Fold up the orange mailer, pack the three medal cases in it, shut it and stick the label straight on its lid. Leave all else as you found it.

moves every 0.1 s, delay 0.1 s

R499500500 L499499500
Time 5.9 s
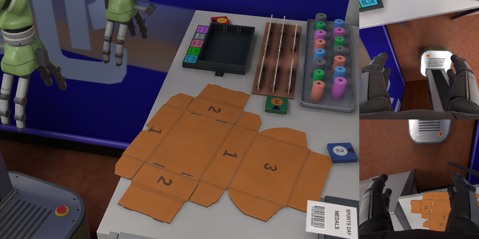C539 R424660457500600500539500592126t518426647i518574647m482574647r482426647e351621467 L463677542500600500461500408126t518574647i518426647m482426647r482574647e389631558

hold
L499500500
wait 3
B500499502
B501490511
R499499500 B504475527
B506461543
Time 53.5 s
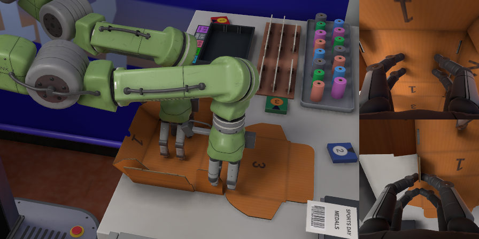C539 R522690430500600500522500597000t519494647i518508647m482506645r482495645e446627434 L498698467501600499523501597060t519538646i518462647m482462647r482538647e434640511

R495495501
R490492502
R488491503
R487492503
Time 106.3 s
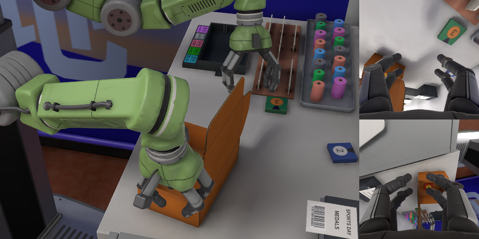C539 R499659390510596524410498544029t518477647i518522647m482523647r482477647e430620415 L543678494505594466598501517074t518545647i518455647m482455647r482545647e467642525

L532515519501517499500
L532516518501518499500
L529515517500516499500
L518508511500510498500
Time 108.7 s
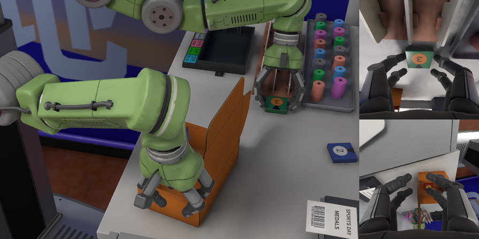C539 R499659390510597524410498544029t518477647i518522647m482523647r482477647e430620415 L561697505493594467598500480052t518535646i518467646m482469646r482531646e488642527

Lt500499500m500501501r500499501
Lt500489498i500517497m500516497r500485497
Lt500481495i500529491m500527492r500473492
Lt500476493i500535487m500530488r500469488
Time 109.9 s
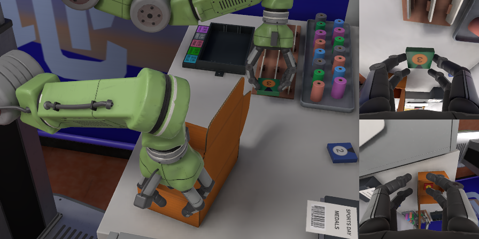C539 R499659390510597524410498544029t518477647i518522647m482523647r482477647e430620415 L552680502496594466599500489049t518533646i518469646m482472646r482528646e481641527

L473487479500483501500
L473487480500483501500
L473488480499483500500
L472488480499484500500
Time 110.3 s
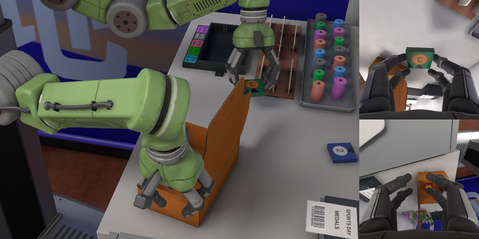C539 R499659390510596524410498544029t518477647i518522647m482523647r482477647e430620415 L541675493505594467599500514049t518533646i518469646m482472646r482528646e468643524

L474489482500485501500
L484492489500491501500
L494497496
hold
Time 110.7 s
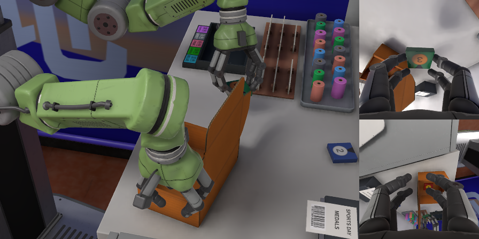C539 R499659390510596524410498544029t518477647i518522647m482523647r482477647e430620415 L533671487511594468595500531049t518533646i518469646m482472646r482528646e458644523

hold
hold
hold
L488499485500492500500
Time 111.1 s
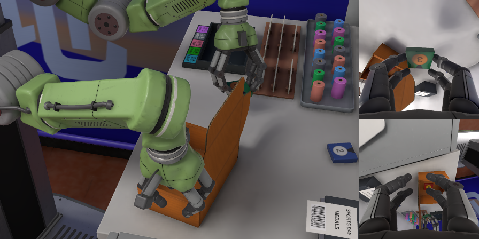C539 R499659390510596524410498544029t518477647i518522647m482523647r482477647e430620415 L533672487510594468595500531049t518533646i518469646m482472646r482528646e458644523

L478499469500485500500
L473500462500483500500
L474499462500483500500
L475499462499483500500
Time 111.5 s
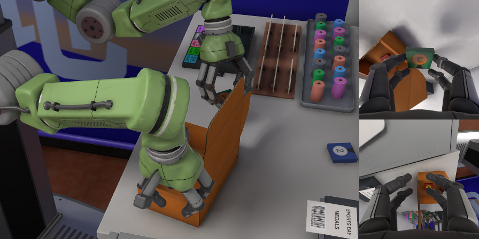C539 R499659390510596524410498544029t518477647i518522647m482523647r482477647e430620415 L525672475517594471587500550049t518533646i518469646m482472646r482528646e452646521

L477499461499483500500
L479500461500483500500
L481500460500483500500
L482500459499483500500
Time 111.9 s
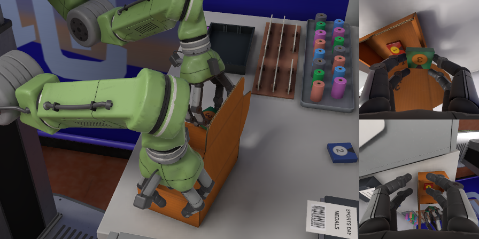C539 R499659390510597524410498544029t518477647i518522647m482523647r482477647e430620415 L516672458524594477571499570049t518533646i518469646m482472646r482528646e447646518

L482503460499484500500e503498481
L483512464499486500500e502502483
L486524471499488500500
L492536484499493500500
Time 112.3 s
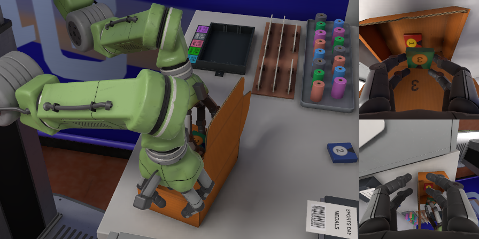C539 R499659390510596524410498544029t518477647i518522647m482523647r482477647e430620415 L509676441529594482553499585049t518533646i518469646m482472646r482528646e448645510

L497542496
L499534501
L499520502t500483496i500526492m500523492r500476492
L500509502t500494499i500509498m500508498r500491498
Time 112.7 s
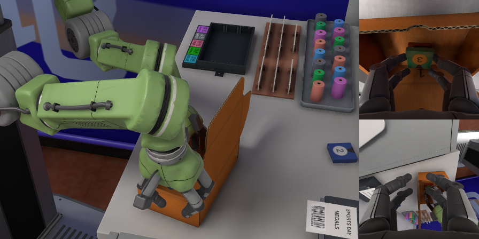C539 R499659390510596524410498544029t518477647i518522647m482523647r482477647e430620415 L508691438530594483550500587049t518533646i518469646m482472646r482528646e446650510

Lt500501500i500499500m500499500r500501500
L499500501t500501500i500499500m500498500r500502500
L499500501t500502500i500499500m500497500r500503500
Lt500502500i500498500m500497500r500503500
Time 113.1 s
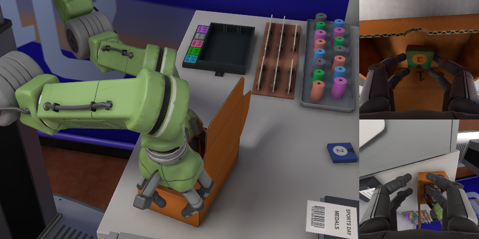C539 R499659390510596524410498544029t518477647i518522647m482523647r482477647e430620415 L508692438530594483550500587053t518535646i518466646m482471646r482529646e446651511

L500497501t500505500i500495500m500492500r500508500
L499487501t500509500i500490500m500487500r500513500
L499477501t500507500
L499472501t500503500
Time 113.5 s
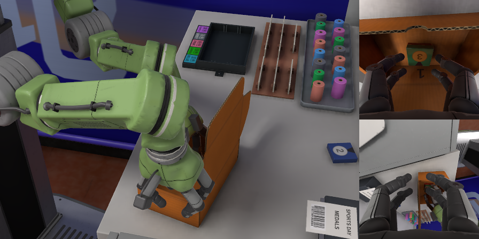C539 R499659390510596524410498544029t518477647i518522647m482523647r482477647e430620415 L508689439530594483550500587067t518543646i518460646m482461646r482539646e446650510

L500470502m500496500
L499464506t500501500i500498500r500502500
L500460513
L508471527
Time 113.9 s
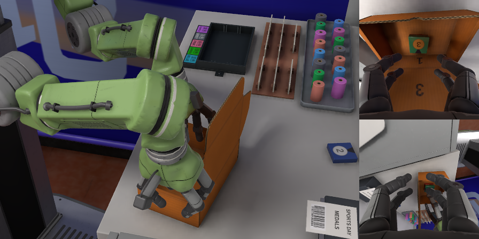C539 R499659390510596524410498544029t518477647i518522647m482523647r482477647e430620415 L508675440530594483550500587073t518544646i518456646m482456646r482544646e447646509

L517486540
L522497546500498500500
L523501547500495499500
L523502546500493498500
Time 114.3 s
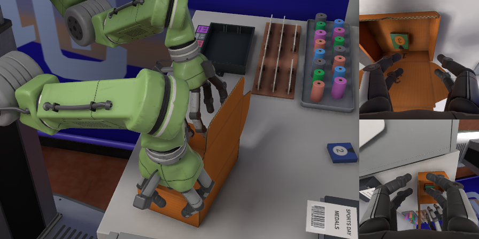C539 R499659390510596524410498544029t518477647i518522647m482523647r482477647e430620415 L515669457530594483548501587074t518545646i518455646m482456646r482544646e447644515

L523502545500493497500
L523502545500492497500
L524502544500492497500
L529503541500492497500
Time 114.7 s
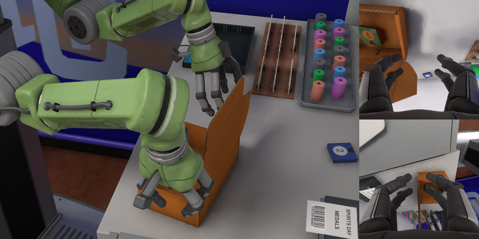C539 R499659390510596524410498544029t518477647i518522647m482523647r482477647e430620415 L526670476535593485539500592074t518545646i518455646m482456646r482544646e445646521

L535504534500491496500
L541504518500491496500
L546503503500492496500
L548503492500492497500
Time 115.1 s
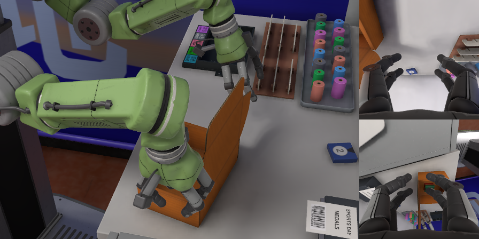C539 R499659390510596524410498544029t518477647i518522647m482523647r482477647e430620415 L542672487540591489527499596074t518545646i518455646m482456646r482544646e450647522

L548504485500492496500
L546506481499492496500
L544508477499491496500
L541511474499491496500
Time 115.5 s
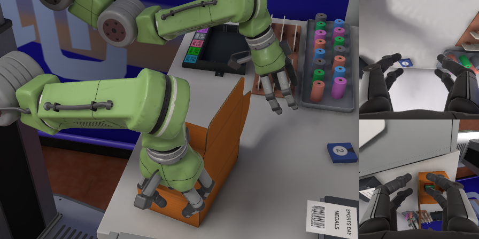C539 R499659390510597524410498544029t518477647i518522647m482523647r482477647e430620415 L563675482545589494515499599074t518545646i518455646m482456646r482544646e465644515

L539513471499492496500
L538515469499492495500
L538515468499492495500
L537515468499492496500
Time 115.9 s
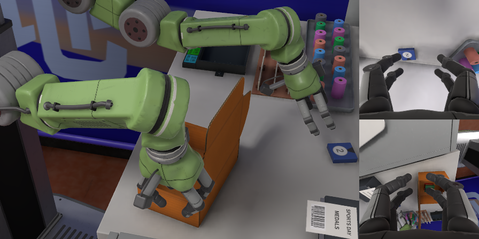C539 R499659390510597524410498544029t518477647i518522647m482523647r482477647e430620415 L581682470549587500502499600074t518545646i518455646m482456646r482544646e479639506

L534513470499493496500
L520508480499496497500
hold
hold
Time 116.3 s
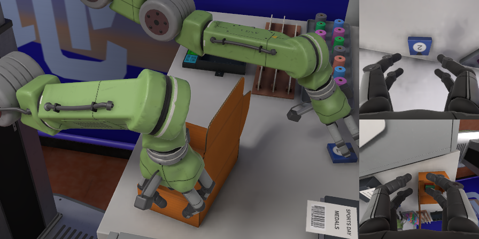C539 R499659390510596524410498544029t518477647i518522647m482523647r482477647e430620415 L593687461552585504494500600074t518545646i518455646m482456646r482544646e492629496

hold
L500507500t500497500i500503500m500503500r500497500
L502517500500499500500t500496500i500506500m500506500r500494500
L502522500t500488499i500517499m500517499r500483499
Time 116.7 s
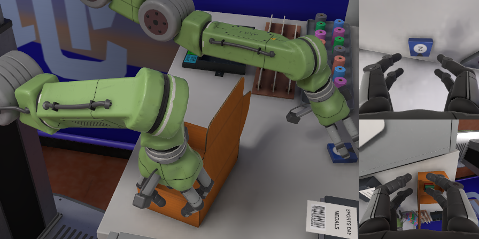C539 R499659390510596524410498544029t518477647i518522647m482523647r482477647e430620415 L593689461553585503494500600071t518544646i518456646m482457646r482543646e492629496

L501520500t500496500i500504500m500503500r500497500
L499512501t500494500i500505500m500504500r500496500
L498503501t500501501i500504501m500504501r500496501
L498499501m500504501r500496501
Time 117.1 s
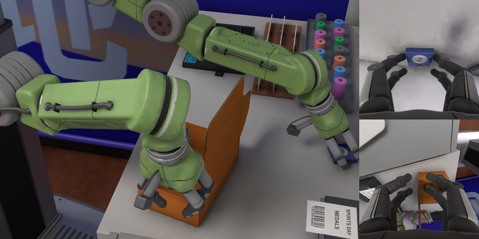C539 R499659390510596524410498544029t518477647i518522647m482523647r482477647e430620415 L594696460552585504493500600054t518536646i518465646m482465646r482535646e494629495

Li500501500m500504500r500496500
Lt500499500i500502500
Lt500489498i500515497m500514497r500486497
Lt500480495i500527492m500525492r500475492
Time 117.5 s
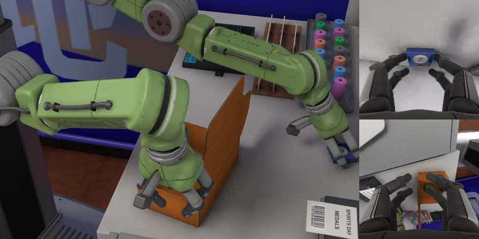C539 R499659390510596524410498544029t518477647i518522647m482523647r482477647e430620415 L593696460553585504493500600053t518537647i518468647m482471646r482530646e493629495

L497497502t500475493i500534487m500530488r500470488
L490481506m500520491r500480491e489511506
L481466511t500473492i500537486m500512496r500488496e479520512
L475465517500505500500m500508498r500492498e475521517
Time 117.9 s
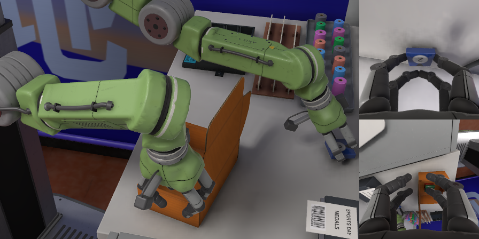C539 R499659390510596524410498544029t518477647i518522647m482523647r482477647e430620415 L591691462553585504493500600049t518534646i518470646m482494638r482506638e491631496

L473473521500510500500t500474493i500535487
L474479523500515500500t500476494i500533489m500506498r500494498
L475484522500518500500t500478495i500530491m500504499r500497499
L476486521500519500500t500480496i500528492m500501500r500499500
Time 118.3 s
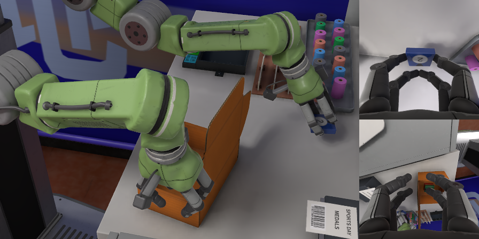C539 R499659390510596524410498544029t518477647i518522647m482523647r482477647e430620415 L580680470553585494510500599049t518534646i518469647m482494640r482506640e480641505

L475486521500519500500t500483496i500526492m500499500r500501500
L475485521500519500500t500485497i500524494m500497501r500503501
L477486520500518500500t500486497i500521494m500496501r500504501
L485491513500512500500t500487498i500520495m500496502r500504502
